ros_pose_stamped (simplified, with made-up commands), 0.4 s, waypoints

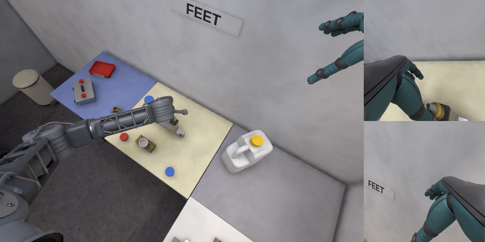R 618 -43 1415, 21 49 -84, 91 22 36, 96, tips 15 -12 123, 21 106 124, 4 106 125, -13 107 122. L 551 317 932, 5 -7 -100, -77 -64 0, 63, tips 15 9 123, 15 -96 126, 6 -43 74, -10 -40 66. Camera 213 35 1675, 39 25 -89, 55 -84 0
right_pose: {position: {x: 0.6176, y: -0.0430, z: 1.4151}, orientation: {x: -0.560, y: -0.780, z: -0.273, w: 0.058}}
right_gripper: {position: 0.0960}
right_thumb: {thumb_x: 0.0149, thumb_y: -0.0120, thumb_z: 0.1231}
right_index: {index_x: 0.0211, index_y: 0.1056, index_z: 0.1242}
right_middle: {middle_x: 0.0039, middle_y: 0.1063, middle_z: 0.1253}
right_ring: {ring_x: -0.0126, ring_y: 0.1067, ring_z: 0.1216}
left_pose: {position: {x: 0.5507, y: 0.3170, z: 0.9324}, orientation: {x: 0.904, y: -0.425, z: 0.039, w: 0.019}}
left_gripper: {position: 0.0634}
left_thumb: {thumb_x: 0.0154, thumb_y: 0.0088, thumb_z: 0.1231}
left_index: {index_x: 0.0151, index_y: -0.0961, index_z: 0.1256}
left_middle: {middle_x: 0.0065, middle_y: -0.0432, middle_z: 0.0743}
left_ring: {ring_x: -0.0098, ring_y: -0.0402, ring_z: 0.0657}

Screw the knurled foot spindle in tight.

right_pose: {position: {x: 0.6181, y: -0.0428, z: 1.4154}, orientation: {x: -0.560, y: -0.780, z: -0.273, w: 0.058}}
left_pose: {position: {x: 0.5686, y: 0.3270, z: 0.9326}, orientation: {x: 0.905, y: -0.424, z: 0.042, w: 0.017}}
left_gripper: {position: 0.0547}
left_thumb: {thumb_x: 0.0152, thumb_y: -0.0006, thumb_z: 0.1247}
left_index: {index_x: 0.0152, index_y: -0.0963, index_z: 0.1256}
left_middle: {middle_x: 0.0057, middle_y: -0.0431, middle_z: 0.0738}
left_ring: {ring_x: -0.0098, ring_y: -0.0399, ring_z: 0.0653}
